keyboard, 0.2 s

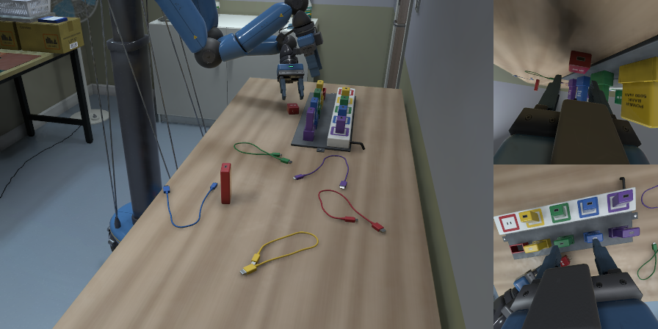R 232 438 1471, 34 94 -8, -23 0 -97, 63. L 170 565 1575, 7 64 -76, 100 0 9, 54. Base. Camera 1478, 0 48 88, 100 0 0

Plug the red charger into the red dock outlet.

L> d1 f9 s1
